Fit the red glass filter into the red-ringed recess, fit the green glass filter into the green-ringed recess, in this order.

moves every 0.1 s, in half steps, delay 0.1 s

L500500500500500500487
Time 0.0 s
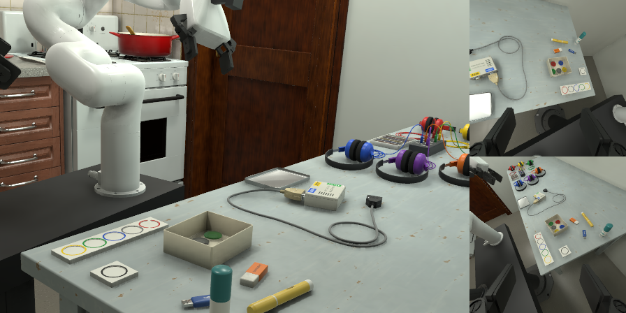C515 R430521422563562548545521413089e299495445 L490526522520577439427471439089e385504605

L502508489502498500500
L506520474503494497477
L512536454505492497500
L516546439507488494483
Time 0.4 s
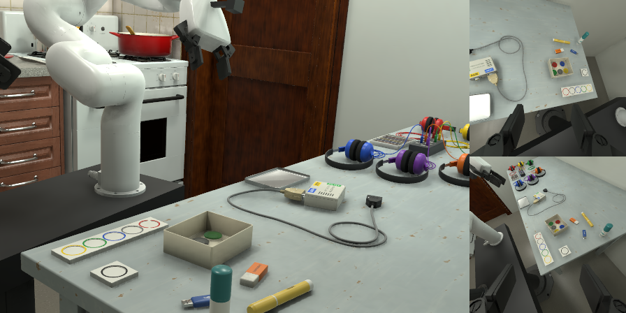C515 R430521422563562548545521413089e299495445 L491528518523578441428473436063e385503604

L518556426508486492500
L518560418508484492483
L522562417508484492500
L521562415508486492500
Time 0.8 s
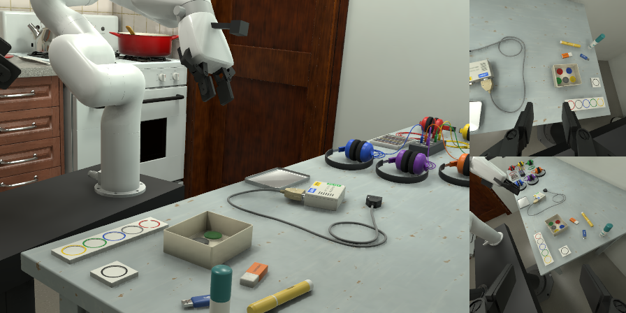C515 R430521422563562548545521413089e299495445 L495540502531580449434480428038e391493598

L519562415514490499500
L515562416521494511500
L515564416525496519500
L518564418525498521500
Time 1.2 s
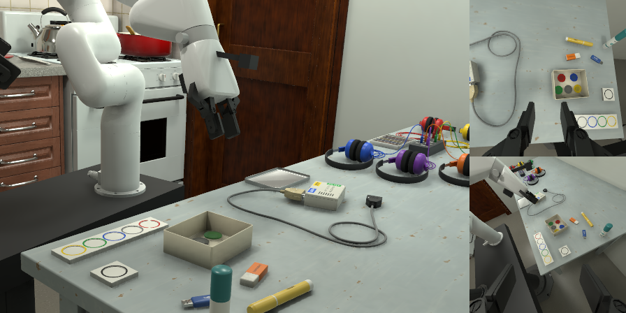C515 R430521422563562548545521413089e299495445 L499553484531587462439487421038e406478581

L518564418525498521500
L516564420525498521500
L511560434525498521500
L510556446526498523500
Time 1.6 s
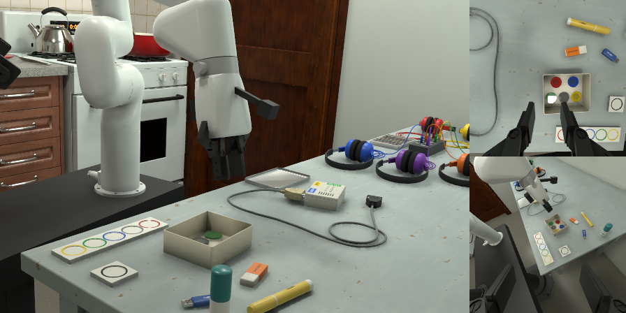C515 R430521422563562547545521413089e299495445 L503567468516597480442493419038e432471562

L507548461523498521500
L507540470520498516500
L503530479515500511500
L504520489510500508500
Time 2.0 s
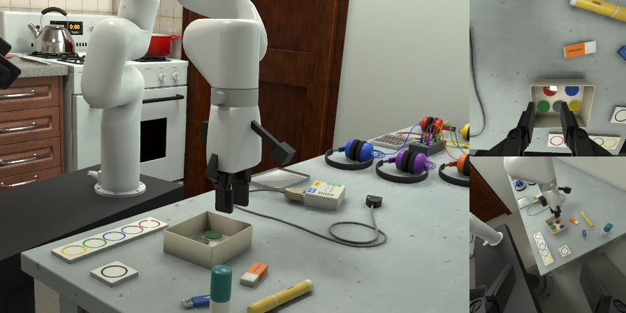C515 R430521422563562548545521413089e299495445 L505577460503600496444499417038e459476553

L503512495505500505500
hold
hold
hold
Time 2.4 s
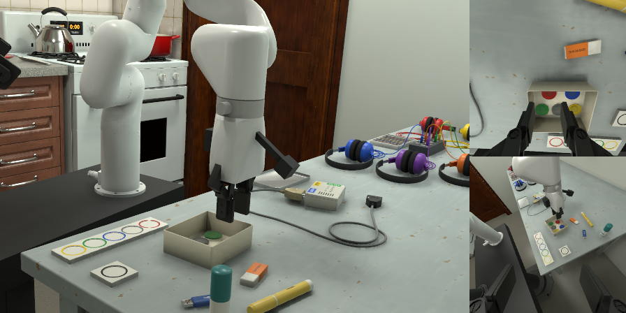C515 R430521422563562548545521413089e299495445 L505579459500600500444500417038e465479550

L498500500
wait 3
L498514499
L495530497
L494546499
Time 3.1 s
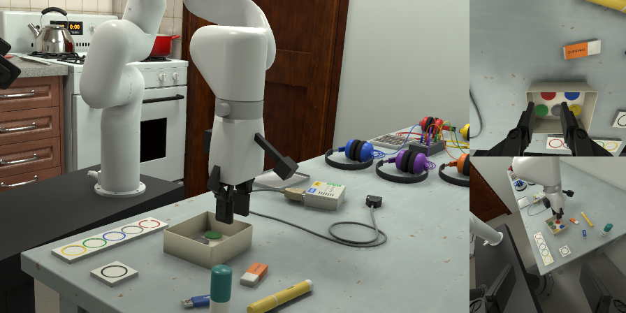C515 R430521422563562548545521413089e299495445 L505581459500600500444500417038e465479550

L498548499
L498544499
L500534500
L500522500
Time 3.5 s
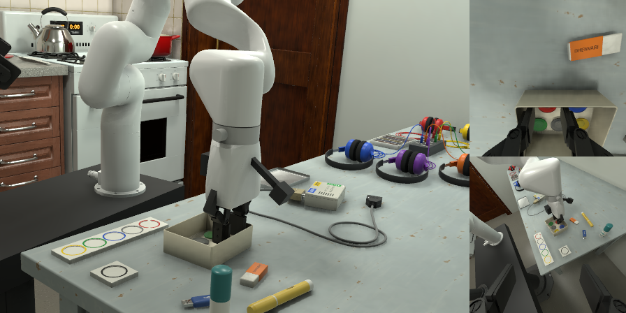C515 R430521422563562548545521413089e299495445 L504590459500600500444500417038e468482547

L500516500
L502510500
hold
L500502500
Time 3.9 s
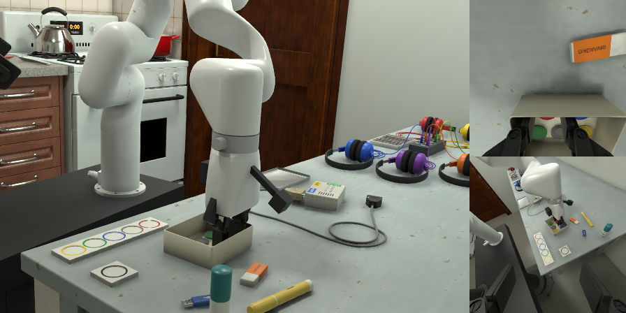C515 R430521422563562548545521413089e299495445 L504593458500600500444500417038e470483546

hold
hold
L500498500
L500496500
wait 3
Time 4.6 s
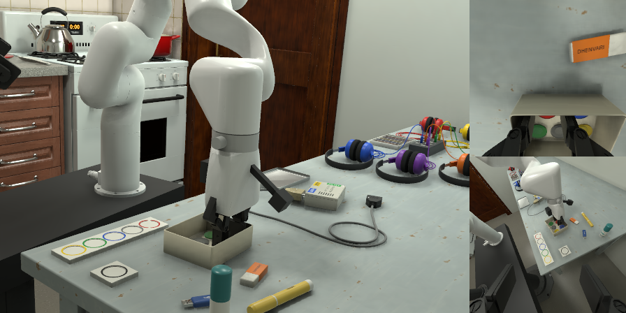C515 R430521422563562548545521413089e299495445 L504592458500600500444500417038e469483546

L500500500500500500490
hold
hold
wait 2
L500500500500500500496
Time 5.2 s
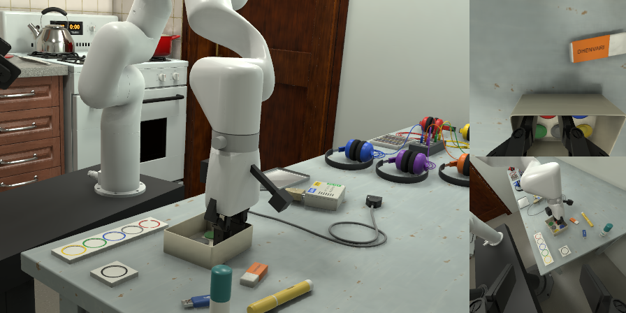C515 R430521422563562548545521413089e299495445 L504592458500600500444500417031e469483546

hold
hold
L500480500
L500458500
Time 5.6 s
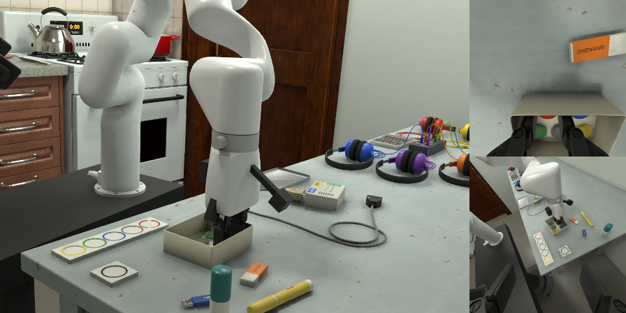C515 R430521422563562548545521413089e299495445 L504592458500600500444500417031e469483546

L500440498
L495442503
L484454510500506500500
L473470515500514500500
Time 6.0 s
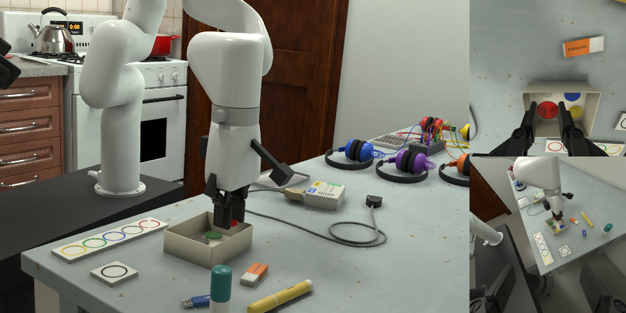C515 R430521422563561548545521413089e299495445 L503580459501600499443500417031e465479549

L458490520502526501500
L456496523500532500500
L449502528500536500500
L444506532500536500500
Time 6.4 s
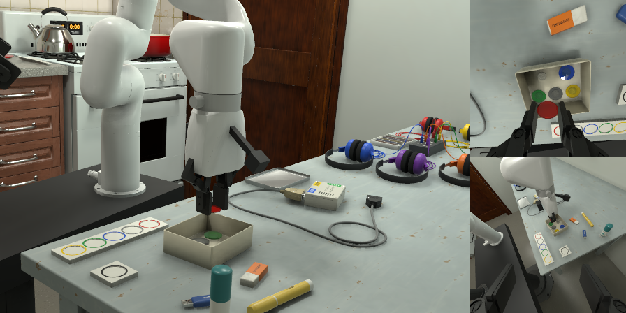C515 R430521422563561548545521413089e299495445 L495578463500600500429500430031e457476553

L441506530500536502500
L441506530502536501500
L443506530502536500500
L441506530500536500500
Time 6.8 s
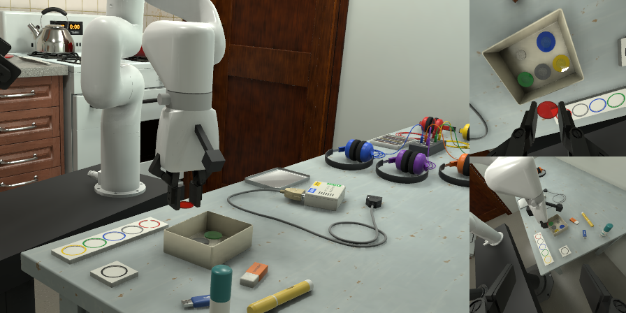C515 R430521422563561548545521413089e299495445 L482579469500600500413500452031e445472557

L445506529500536500500
L449508526500534500500
L458514522500526500500
L471520517500518502500
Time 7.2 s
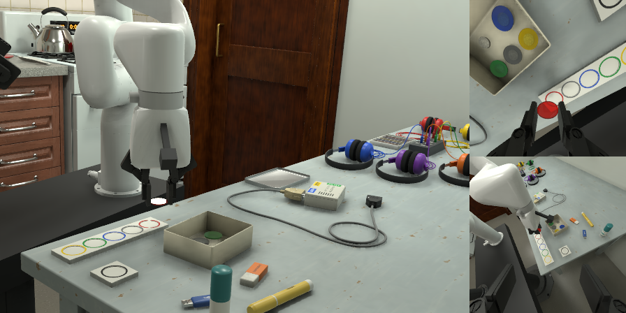C515 R430521422563561548545521413089e300495445 L471581475501600500403501475031e432471560

L484522510500510502500
L492518502
L496512501
hold
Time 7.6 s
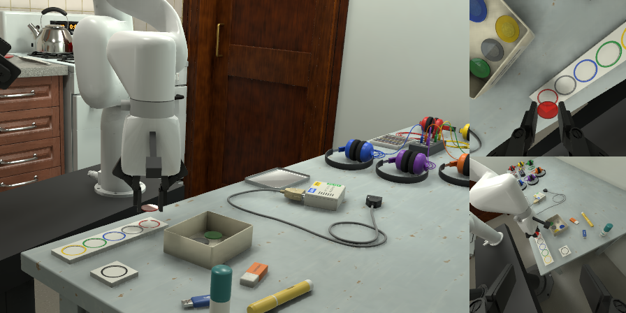C515 R430521422563562548545521413089e299495445 L468585477500600500402500481031e431471561

hold
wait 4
L502516500
L502532500
L503534503
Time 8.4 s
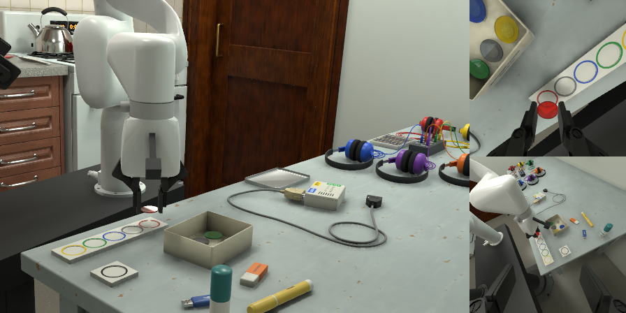C515 R430521422563561548545521413089e299495445 L468586476500600500402500481031e432471560

L500520500
L500512500
L500506500
L500502500
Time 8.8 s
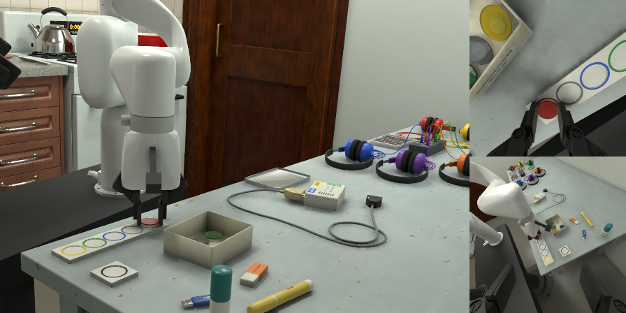C515 R430521422563562548545521413089e299495445 L468591477500600500402500481031e437471558

hold
hold
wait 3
L500500500500500500510
L500500500500500500503
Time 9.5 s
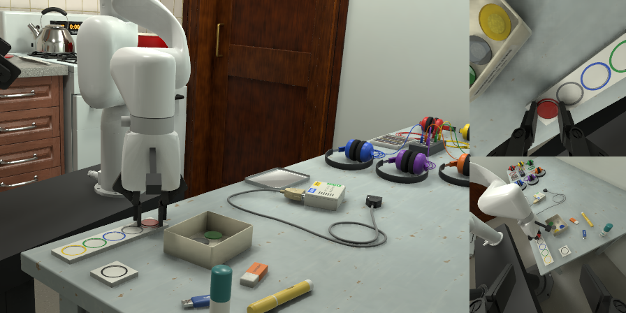C515 R430521422563562548545521413089e299495445 L468591477500600500402500481031e437471558

hold
hold
hold
hold
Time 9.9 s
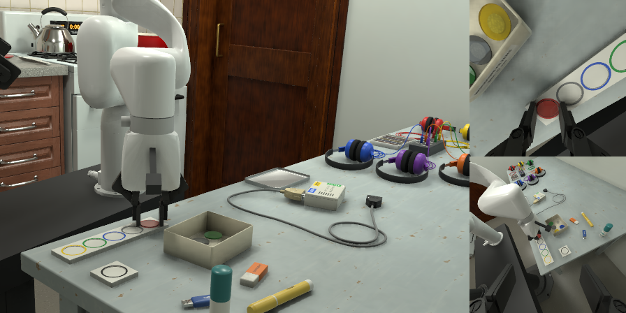C515 R430521422563562548545521413089e299495445 L468591477500600500402500481034e437471558

hold
L500496500
L500492500
L502490500
L502494500
L500496500
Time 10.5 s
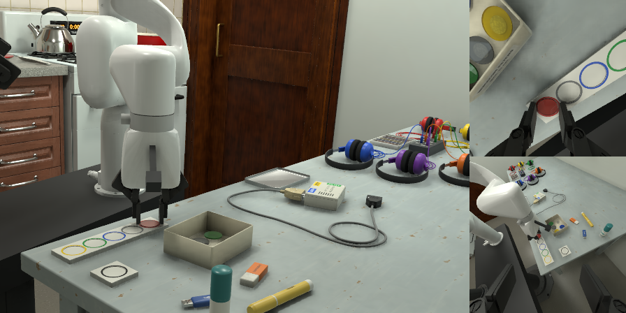C515 R430521422563562548545521413089e299495445 L468590477500600500402500481034e436471559

hold
hold
L500500500500500500482
hold
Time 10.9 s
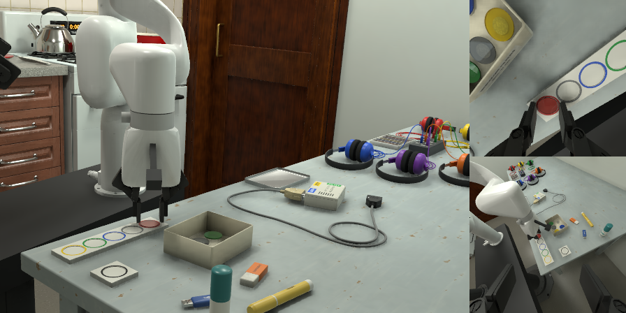C515 R430521422563562548545521413089e299495445 L468590477500600500402500481034e435471559

hold
hold
L500502500
L500506500
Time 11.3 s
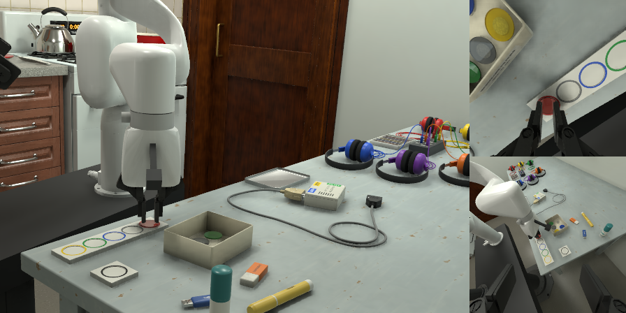C515 R430521422563562548545521413089e299495445 L468590477500600500402500481016e435471559

L500510500
L500508500
L500506500
hold
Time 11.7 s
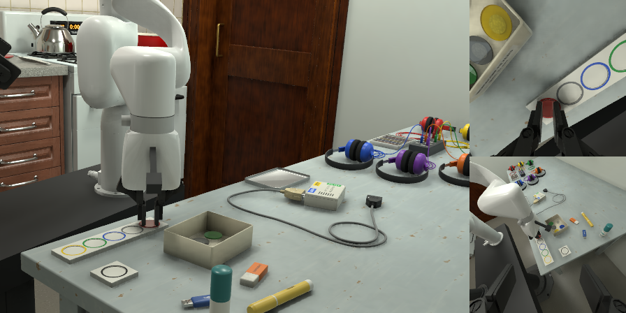C515 R430521422563562548545521413089e299495445 L468591477500600500402500481016e437471558

hold
L500484502
L502462500500500500505
L505438495e445500519
L511432493498504500507
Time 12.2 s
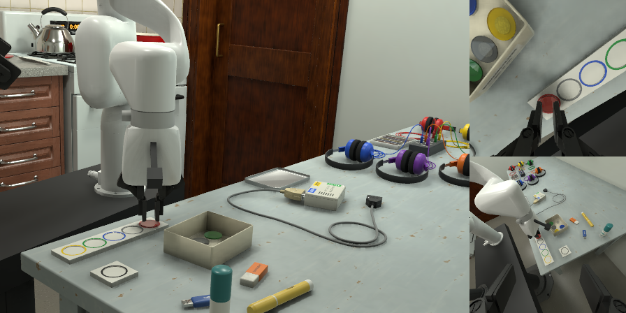C515 R430521422563562548545521413089e299495445 L468588477500600500402500481018e433471560

L519450492492514502500
L526476488486524503505
L532494486484530504500
L537498481482532504505
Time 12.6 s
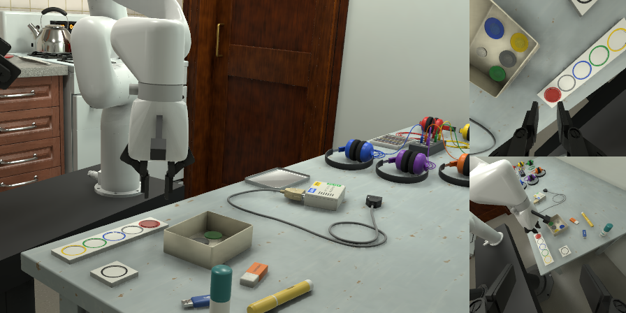C515 R430521422563562548545521413089e299495445 L472578475499600494400498490030e426472563

L541502480482532504500
L541502480481530505500
L538502479481530505500
L539502481481530505500
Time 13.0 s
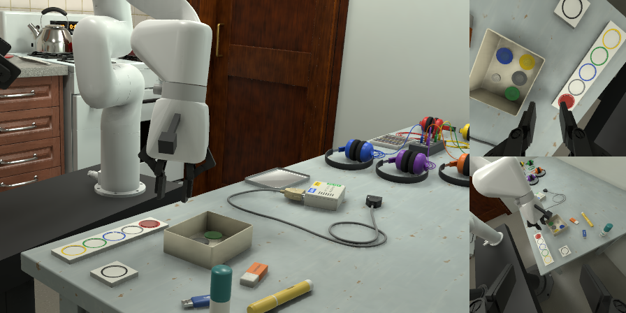C515 R430521422563561548545521413089e299495445 L480577471493598482401496514035e433471562

L539502481481530505500
L539500481482530504500
L537502481482530504500
L535500482482530504500
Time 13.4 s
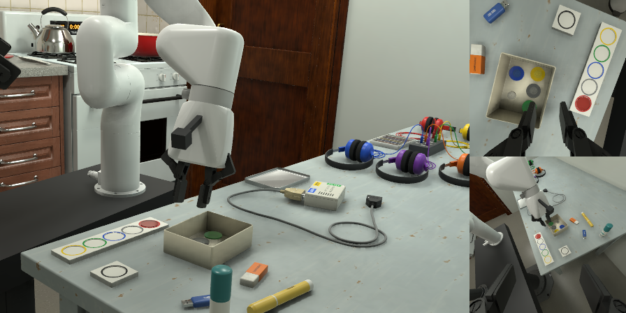C515 R430521422563562548545521413089e299495445 L488578467485595472407496536035e441472559

L529502485484526504500
L526500488488520503500
L515500492492512502500
L511500493494508499500
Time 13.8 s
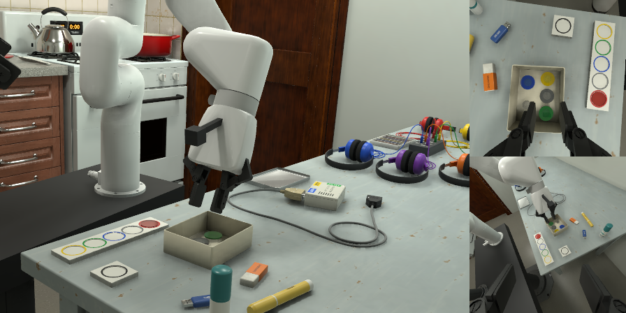C515 R430521422563562548545521413089e299495445 L494578464477591465416499554035e450473557

hold
hold
hold
hold
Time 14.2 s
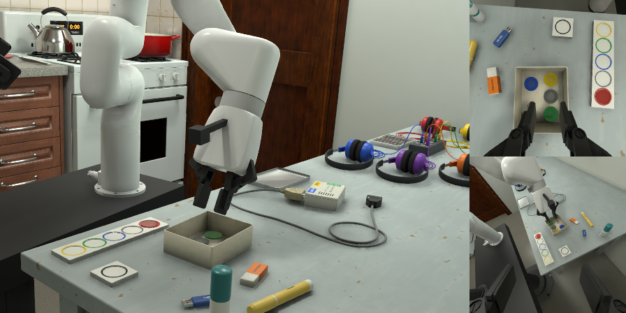C515 R430521422563562548545521413089e299495445 L496578463476590464417500556035e451473557

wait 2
L500512500
L498526500
L496542501500500502500
L496546501
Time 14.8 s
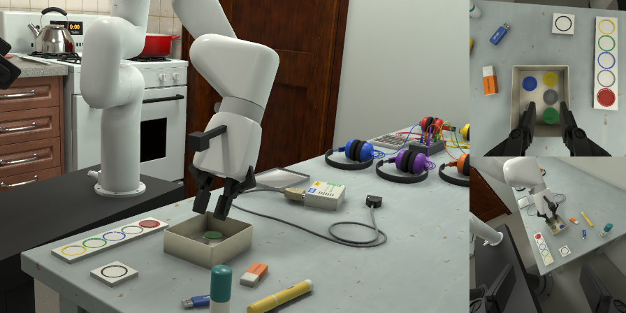C515 R430521422563562548545521413089e299495445 L495582463475590464417500556035e453474556

L497544503
L499536502
L502520500
L500512502
